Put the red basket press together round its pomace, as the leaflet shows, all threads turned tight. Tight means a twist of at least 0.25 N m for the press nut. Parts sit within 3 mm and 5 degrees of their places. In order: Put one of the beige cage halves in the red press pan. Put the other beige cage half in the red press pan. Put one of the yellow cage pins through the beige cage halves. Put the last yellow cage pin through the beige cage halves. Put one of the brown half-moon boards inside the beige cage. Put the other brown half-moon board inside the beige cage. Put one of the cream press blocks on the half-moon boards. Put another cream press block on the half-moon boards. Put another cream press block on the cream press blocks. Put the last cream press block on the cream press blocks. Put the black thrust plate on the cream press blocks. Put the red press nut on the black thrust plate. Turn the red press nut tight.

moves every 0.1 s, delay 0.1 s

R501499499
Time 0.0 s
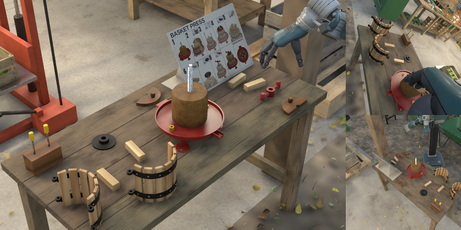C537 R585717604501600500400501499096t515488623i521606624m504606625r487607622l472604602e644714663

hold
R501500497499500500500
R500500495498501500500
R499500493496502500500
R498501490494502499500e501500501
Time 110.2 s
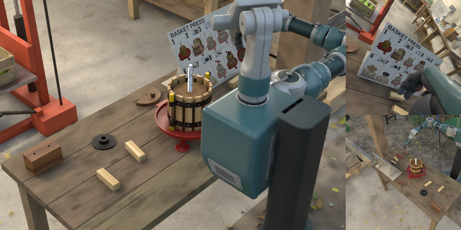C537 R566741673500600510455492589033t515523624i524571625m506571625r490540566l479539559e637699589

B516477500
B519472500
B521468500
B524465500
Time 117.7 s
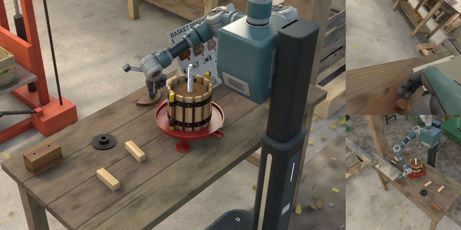C537 R479809700499600500517500598032t515523624i524570625m506571625r490540566l479539559e546728701

Rt500503500i500495500m500495500
Rt500503500i500495500m500495500
Ri500495500m500495500
Rt500503500i500495500m500495500
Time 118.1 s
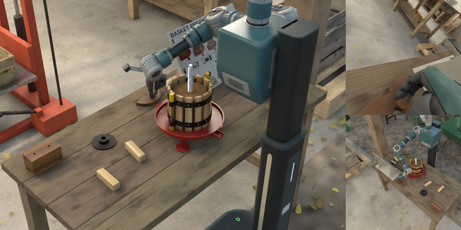C537 R478809700499600500517500598020t515528624i524563625m506563625r490540566l479539559e546728701

Rt500503500i500495500m500495500
Rt500503500i500494500m500495500
Rt500499501m500501500
Rt501504499i499498499m500499499
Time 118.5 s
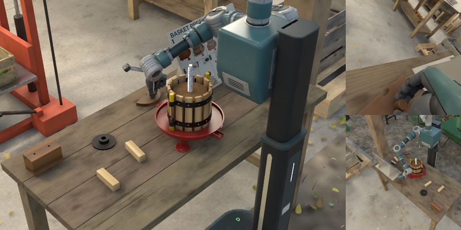C537 R478809700499600500517500598014t515529624i524558626m506559626r490540566l479539559e546728701

Rt501510497i499498498m500497498r500500497l500500498
Rl501500497
Rt501508498i499496499m500495499r500500497
Rr500500497l501501498
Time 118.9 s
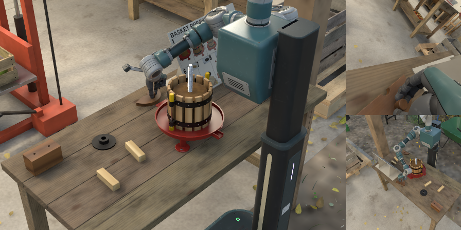C537 R478809700500600500517500598013t515531624i524558625m506560625r490540563l479539557e546728701

Rm500495498r500500497l500500498
Rt500508498r500500497l500500498
R500499499r500500497l500500498
R500494499
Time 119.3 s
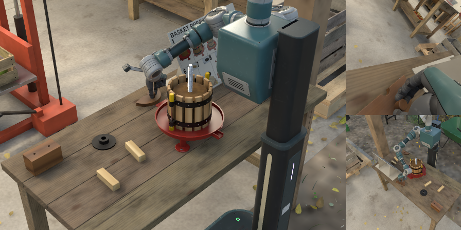C537 R478809700500600500517500598013t515530624i524557626m506559625r490540560l479540555e546728701

R501487499t500509498r500501498l500501498
R501480499r500501498l500501498e499488505
R500475499e499484506
R500468499t501510497i499495498m500495498r499501499l500501499
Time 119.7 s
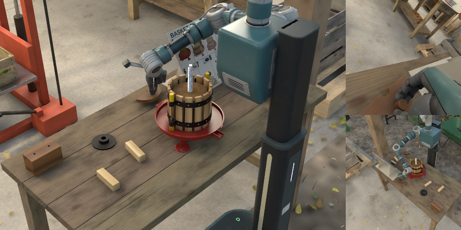C537 R479803700499600500517500599013t515531624i524557626m506559625r490541557l479541552e546725703

R500463499t501511497m500494498r499501499l500501499
R500457499
R500453500r500501499e502474508
R500450499m499494497
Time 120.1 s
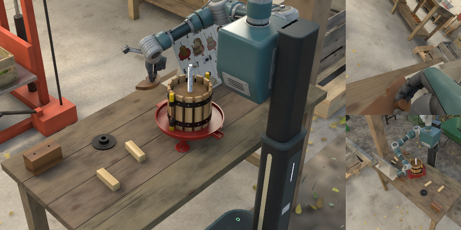C537 R479786700499600500517500598012t515531624i524557625m507559626r490542556l478542551e548718706

R500448499
R500448499e499460504
R501450499
R500455498e497449497
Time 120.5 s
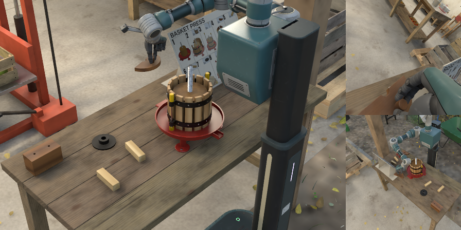C537 R479766700499600500517500599012t515531624i524557625m506559625r490542556l478542551e548703709

R500462499500500499500e499452496
R500470499e499466495
R501481499e500478496
R500490499e499488497
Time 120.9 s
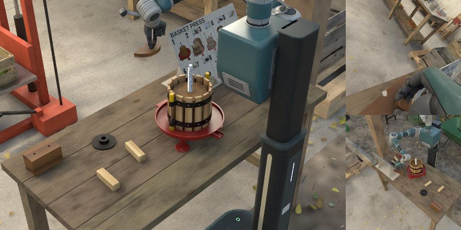C537 R479749700500600500517500599012t515531624i524557625m506559625r490542556l478542551e548685708

R500497499e498496498
hold
hold
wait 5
B498502500
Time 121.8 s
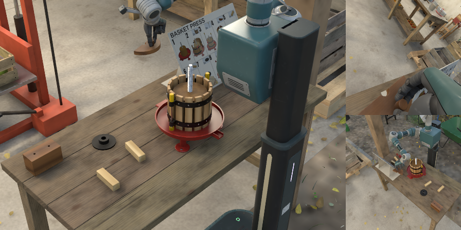C537 R479747700500600500517500599012t515531624i524557625m506559625r490542556l478542551e548681707

B492508500
B484517500
B475526499
R500498495501500500500 B468533499
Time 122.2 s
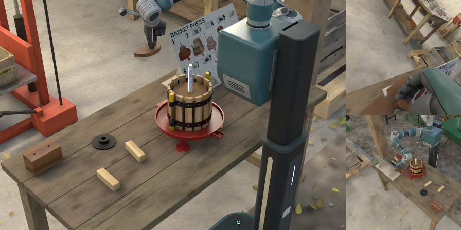C537 R479747694500600499517501599012t515531624i524557625m506559625r490542556l478542551e548681703

B462538500
B458542500
B456545499
B456546499
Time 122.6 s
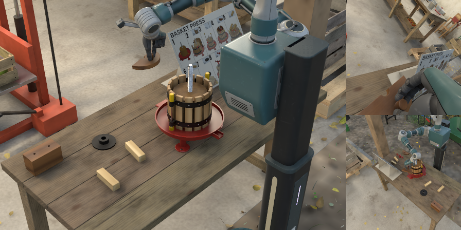C537 R478747669500600500517500598012t515531624i524557625m506559625r490542556l478542551e548681680

Rt500512497i499496499r500501500 B456545499
B458543499
B462539499
B467534500
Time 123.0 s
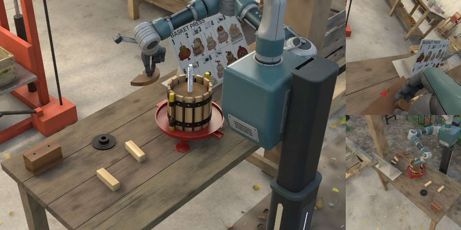C537 R478747642500600500518500598012t515531624i524557626m506559625r490543556l478542551e548681652

B474527500
B481519500
B489511500
hold
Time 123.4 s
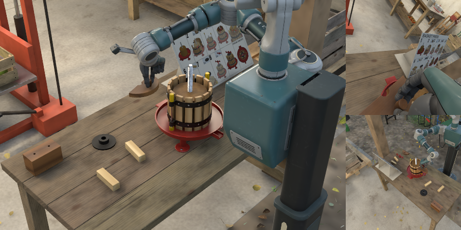C537 R477747627500600500518500598012t515531624i524557626m506559625r490543556l478542551e547681635

hold
hold
hold
hold
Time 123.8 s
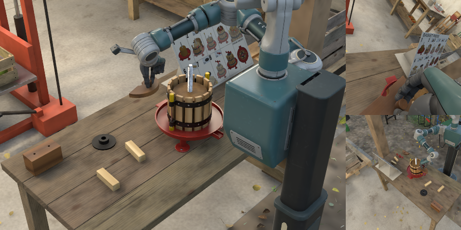C537 R477748628500600500518500598012t515531624i524557626m506559625r490543556l478542551e547682634

hold
hold
hold
R506499497500501500500
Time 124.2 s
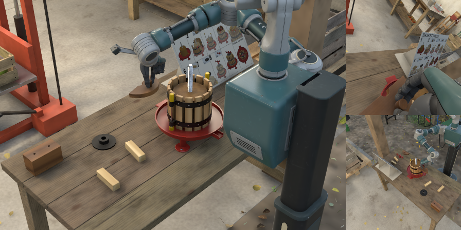C537 R477747627500600500518500598012t515531624i524557626m506559625r490543556l478542551e547681634

R514498494
R521497491500502500500e510486502
R526497490500503500500e512483502
R532496488501504500500e516484504
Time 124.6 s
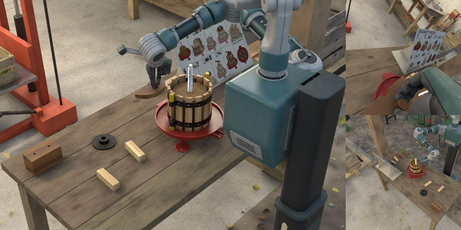C537 R484747624500600500520500598012t515531624i524557626m506559625r490543556l478542551e550679634

R538496486500505500500e518482503
R544495483500506500500e521481503
R549495483500506500500e523478501
R552496490500507500500e529482504
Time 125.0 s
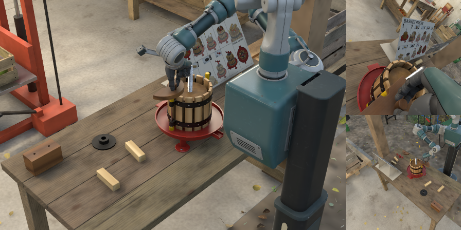C537 R502745618499600501527500596012t515531624i524557626m506559625r490543556l478542551e558671636

R552498500500507500500e536491508
R545502518500507499500
R535506533500506499500
R522510537500505499500
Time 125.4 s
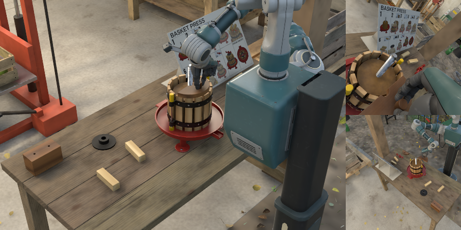C537 R520745620498600501536500593012t515531624i524557626m506559625r490543556l478542551e574666639

R509512533501503500500
R498512523
R493510514e501512504
R494505506
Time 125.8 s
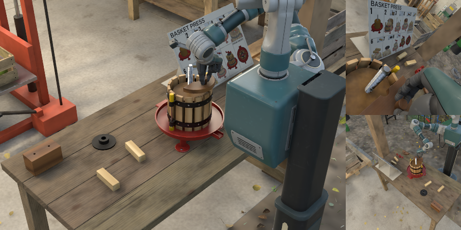C537 R526750635498600501540500591012t515531624i524557626m506559625r490543556l478542551e585672642

hold
hold
hold
hold
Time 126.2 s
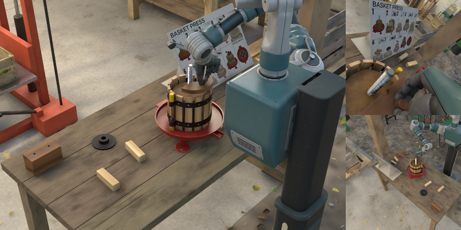C537 R525752637499600502540499592012t515531624i524557626m506559625r490543556l478542551e585674643

hold
R499499499
hold
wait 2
R496501501501501500500
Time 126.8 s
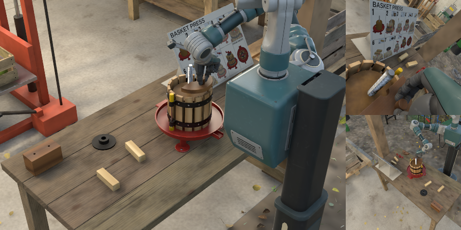C537 R524752637498600502540499591012t515531624i524557626m506559625r490543556l478542551e584673643

R493503504501502500500
R493506505501502500500
R495508503502502501500
R497510501
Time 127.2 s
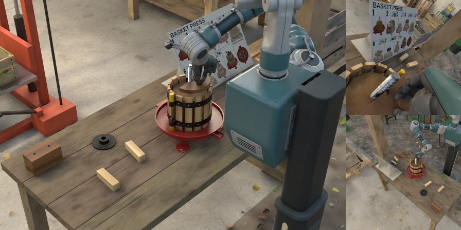C537 R522753639499600503542498591012t515531624i524557626m506559625r490543556l478542551e582675643

R499513499
R500514498
R501513498
R500510498
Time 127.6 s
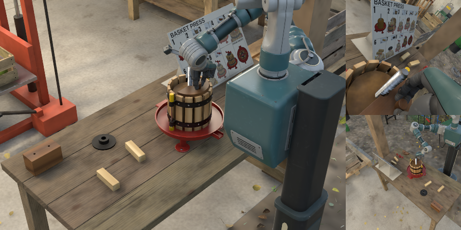C537 R521759639498600504543497590012t515531624i524557626m506559625r490543556l478542551e580678644

R500508498
hold
hold
R500500499
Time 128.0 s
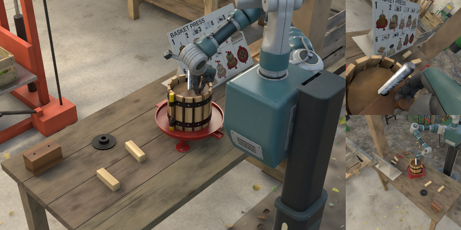C537 R522763639498600504543497590012t515531624i524557626m506559625r490543556l478542551e579680644

hold
Rt501508498i499496499m500495499
Rt500503499i500499499m500498499
Rt500499500i500501500m500501500
Rt500499500
Rt500498500i500502500m500502500
Rt500498500i500503500m500502500
Rt500495500i500507500m500506500r500499501l500499501
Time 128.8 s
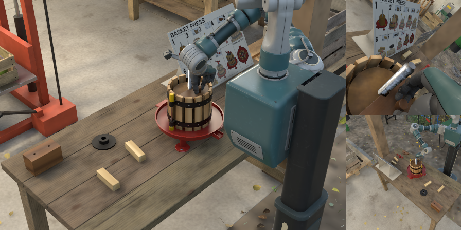C537 R522763639498600504543497590016t514529624i524559626m506562626r490543556l478542551e579680644

Ri500509500m500506500r500500503l500500503
Rt500498500i500506500r500498506l500499503
Rr500499503l501498506
R500498499t501501500r500497504
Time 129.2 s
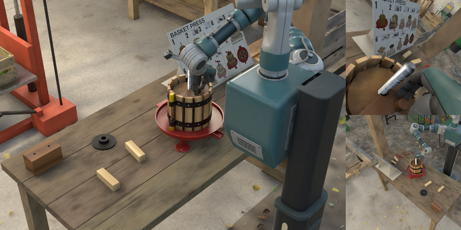C537 R522763639498600504543497590028t514525624i524568626m506568626r490542560l478541554e579680644

R500493499r500498504l500500503
R500487498l500500502e503491498
R502480496r500500502
R504476494r500501501
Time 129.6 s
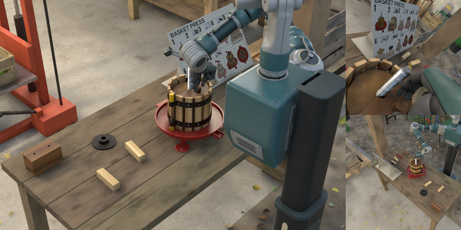C537 R522760639498600504543497590027t515526624i524568626m506568626r490539564l478540558e579678644

R505478494r500501501
R505483495
R503490496
hold
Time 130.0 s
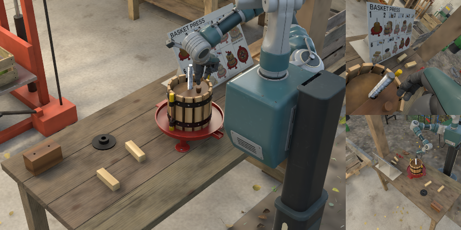C537 R524750637498600504543497590027t515526624i524568626m506568626r490540566l478539559e583674643

hold
hold
R508502503500494500500t500499500i500501500m500501500
R517504507500488500500
R525504510499485500500e543503500
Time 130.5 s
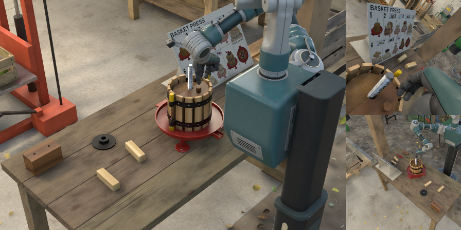C537 R525751638498600504540497592027t515526624i524568626m506568626r490540566l478539559e586674643

R526505511499483499500t500498500i500502500m500501500e550508499
R526506511500482500500e556520497
R525507511500481500500m500502500e562532494
R525507511500481500500e564537488
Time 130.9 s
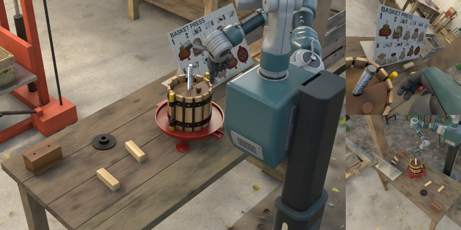C537 R536753643497600502516498599031t515524624i524570626m506569626r490540566l478539559e607678642

R525507512501482500500t500499500e560533481
R525508512501482500500e558530475
R524509512500482499500i500501500e554528471
R525510512500482499500
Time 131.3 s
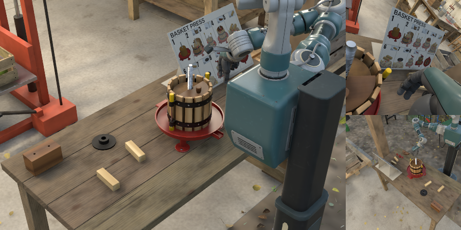C537 R547757649497600502488498599032t515523624i524570626m506571626r490540566l478539559e633693635

R524510512500482500500
R524510512500481500500
R524511512500481500500
R523512512501482500500
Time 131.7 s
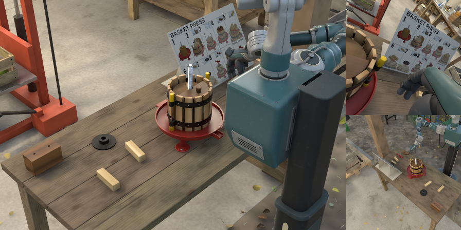C537 R557761654497600500465499593033t515523624i524571626m506571626r490540566l478539559e651701620

R523513512500482500500e521510472
R523513512500481499500e517508476
R523513512500481499500e513504481
R523513512500482499500e509502486
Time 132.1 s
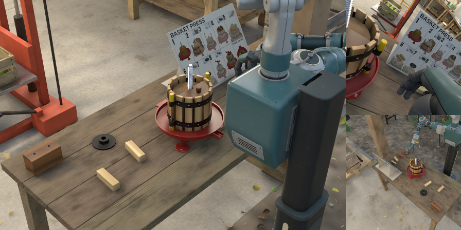C537 R568766660497600499440499580033t515523624i524571626m506571626r490540566l478539559e660706608

R523512513500482500500
R523512512501481500500
R524512512501481499500
R523511512500481499500
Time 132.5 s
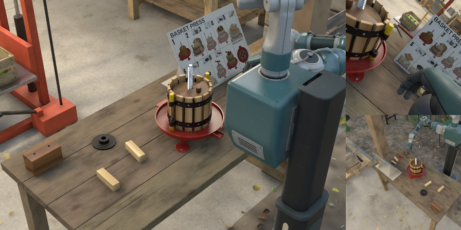C537 R579773666498600499418499558033t515523624i524571626m506571626r490540566l478539559e663706604

R523511512500481500500
R523511512501481500500e496508505
R524510512501481500500
R524509511500481499500
